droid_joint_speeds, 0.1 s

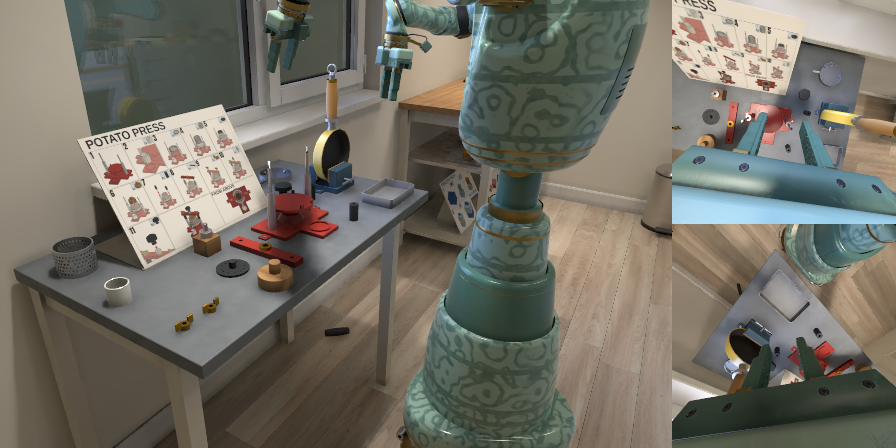R joints 69 27 -78 112 105 -111 61, 382 -50 1051, 4 13 -99, -84 55 3, 35. L joints 95 46 -92 101 -132 92 27, 535 221 1146, 34 -2 -94, -5 -100 0, 46. Torso joints 457. Base. Camera -235 1191 1312, 48 -77 -42, -84 -54 1

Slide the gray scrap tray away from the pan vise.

[-0.65, 0.01, 0.00, -0.07, -0.71, 0.30, -0.95, 0.68, -0.01, 0.00, 0.00, 0.00, 0.00, -0.01, 0.00, 0.58, 0.003, 0.000, 0.000, 0.00]
